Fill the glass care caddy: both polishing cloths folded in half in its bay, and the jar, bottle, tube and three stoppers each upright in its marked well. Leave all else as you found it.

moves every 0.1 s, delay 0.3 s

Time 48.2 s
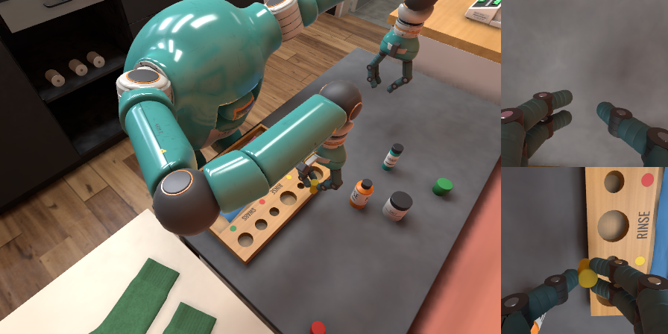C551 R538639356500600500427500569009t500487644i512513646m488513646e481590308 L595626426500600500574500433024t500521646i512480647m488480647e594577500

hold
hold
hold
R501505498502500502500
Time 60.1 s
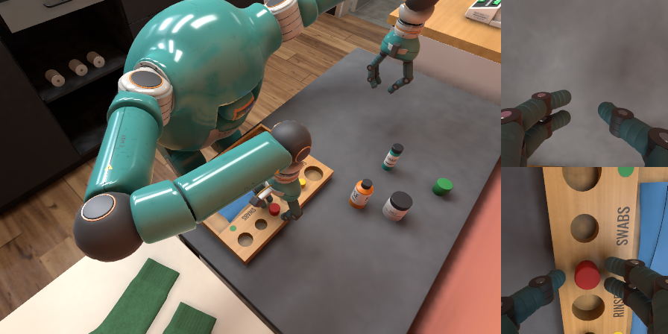C551 R517648340497600504428495569039t500472645i512527646m488527646e453592300 L596627424500600500574500433036t500527646i512474647m488474647e596577497

R467487464499512500500 L521511454500501499500t500501500
R466488463499511500500 L521512454
R467488463499511500500 L521512454
R467488463499511500500 L521512453
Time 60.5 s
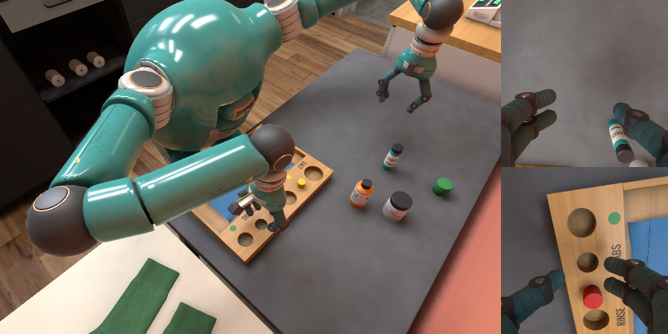C551 R505642328498600503438496578039t500472645i512527646m488527646e434588302 L604631407500600500574500433057t500538646i512463647m488463647e600575478

R466488463499511500500 L521512453
R466488463499512500500 L521512454499501500500
R466488463499512500500 L521512455e492509451
R467488464498511500500 L520513458
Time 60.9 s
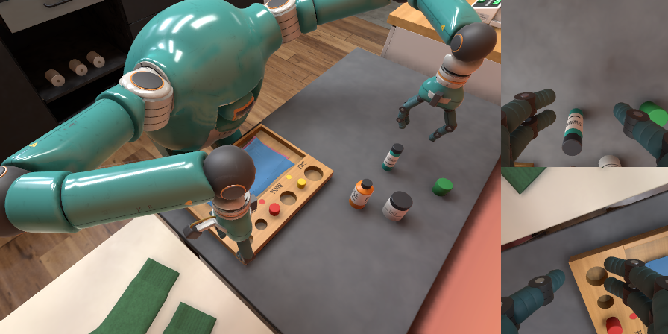C551 R491636312499600503452497588039t500472645i512527646m488527646e415584308 L614636387500600501574501432058t500538646i512463647m488463647e602578457

R467488464498511501500 L517513462
R468489465499511501500 L512515473
R470489467499511500500 L508514484
R477492475499508500500 L504508494
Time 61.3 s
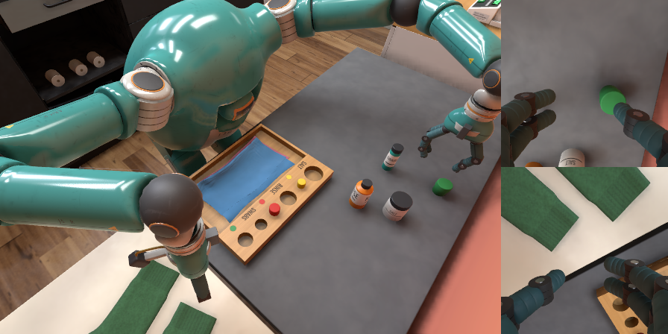C551 R476631295500600501469499595039t500472645i512527646m488527646e404581315 L623642367499600500573501432058t500538646i512463647m488463647e597584435

R484494483499505501500 L501503498
R492497492499503501500
R498499497
hold
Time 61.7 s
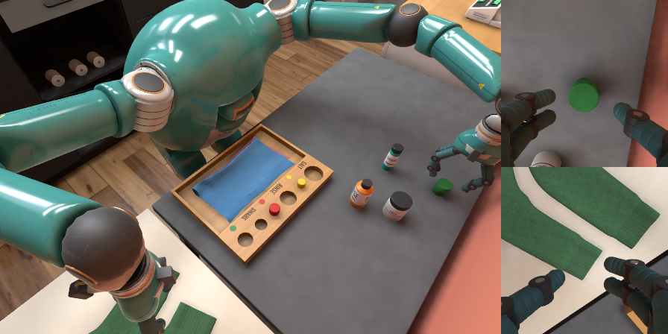C551 R464627282500600501482499598039t500472645i512527646m488527646e400580318 L626646361500600500573500432058t500538646i512463647m488463647e595587429

hold
L501506501t500497500i500503500m500503500
L501512501t500495500i500505500m500505500
L500515500t500495500i500505500m500505500
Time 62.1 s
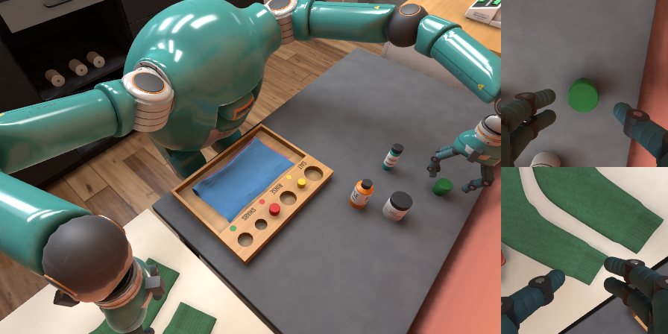C551 R463626281500600500484500599039t500472645i512527646m488527646e400580318 L626647361500600500573500432058t500538646i512463647m488463647e595587429

L500513500t500495500i500505500m500505500
L500508500t500495500i500505500m500505500
Lt500495500i500505500m500505500
Lt500495500i500505500m500505500
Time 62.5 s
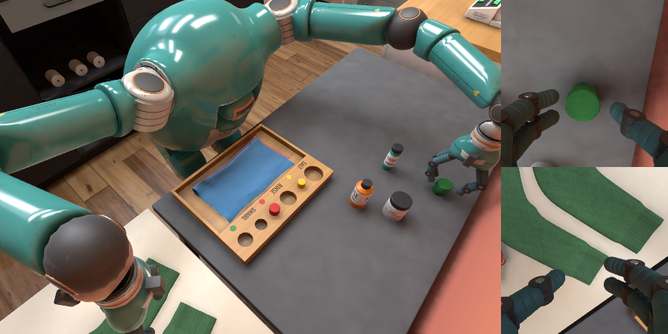C551 R463626281500600500484500599039t500472645i512527646m488527646e400580318 L626652361500600500573500432048t500533646i512468647m488468647e596590430

Lt500495500i500506500m500505500
Lt500495500i500506500m500506500
Lt500495500i500506500m500505500
Lt500495500i500506500m500506500
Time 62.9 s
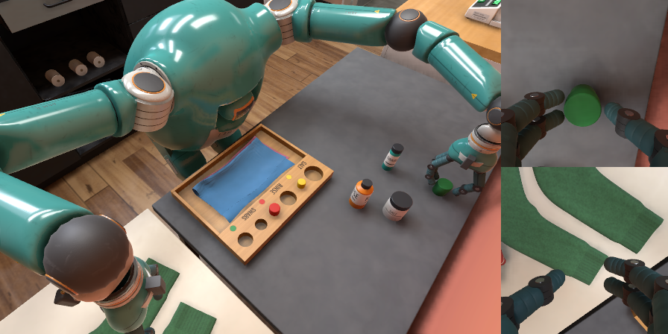C551 R463626281500600500484500599039t500472645i512527646m488527646e400580318 L626653361500600500573500432037t500527646i512474647m488473647e596590430

Lt500499500i500501500m500506500
L500499500t500494498i500505498m500504498
L500492500t500483494i500513496m500511496
L500482500t500475489i500519493m500517493
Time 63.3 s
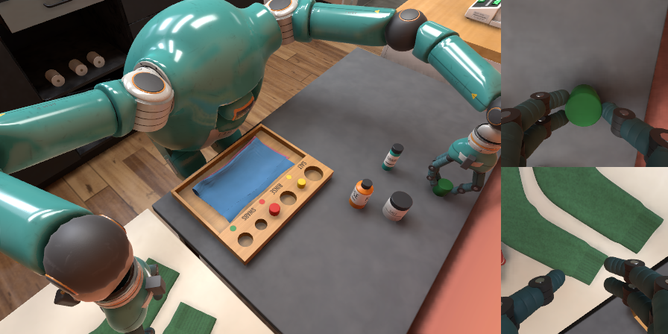C551 R463626281500600500484500599039t500472645i512527646m488527646e400580318 L626653361500600500573500432030t500525646i512477647m488478647e596590430

L499469500t500476490
L496460499i500519493m500517494
L487458496i500520493m500518494
L477462493t500477491
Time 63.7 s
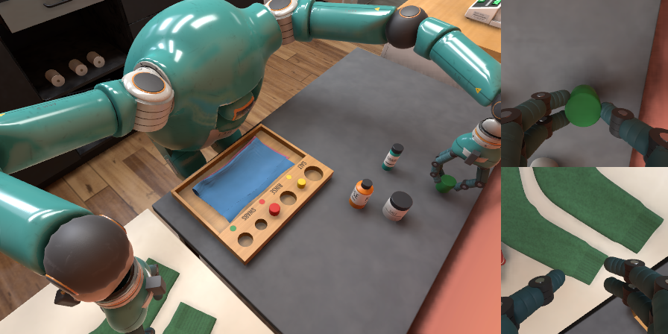C551 R463626281500600500484500599039t500472645i512527646m488527646e400580318 L626645361500600500573500432026t500522645i512478647m488479646e596587429

L466473490t500477490m500519493
L457483488t500476490i500521492
L452493487
L451498486t500475489m500520493e492489494
